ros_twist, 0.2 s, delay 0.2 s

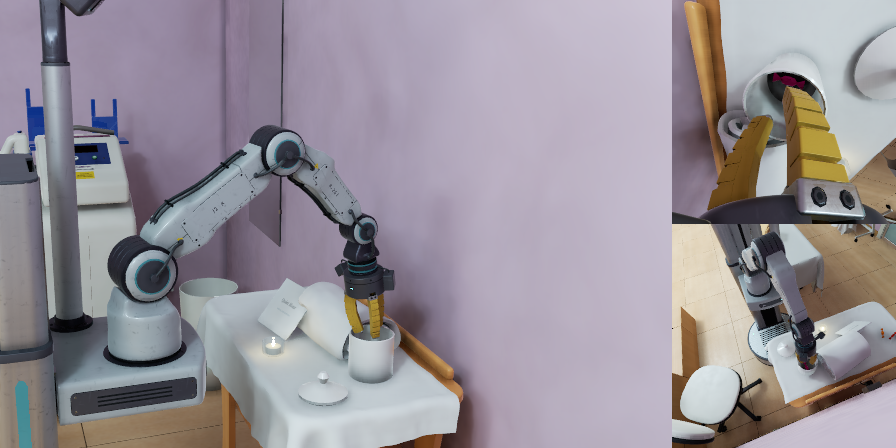R 566 87 876, 17 3 -99, -87 -46 -16, 29. Camera -176 -1486 1584, 37 89 -26, 93 -38 3

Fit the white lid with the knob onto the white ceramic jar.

twist: {linear: {x: -0.070, y: -0.031, z: 0.018}, angular: {x: -0.20, y: -0.26, z: 0.96}}
gripper: {position: 0.045}
